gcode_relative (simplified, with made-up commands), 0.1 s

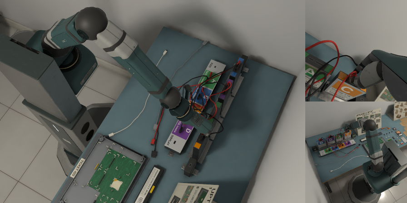R 66 -629 176, 9 -8 -99, -14 -99 7, 0, tips 13 38 124, 17 55 126, 7 45 62. Base. Camera -412 -782 1431, 35 28 -89, 49 -87 -7

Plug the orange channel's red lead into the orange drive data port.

G91 G1 X-0.8 Y0.2 Z-0.1 A0.0 B-1.5 C-1.9 S0.0
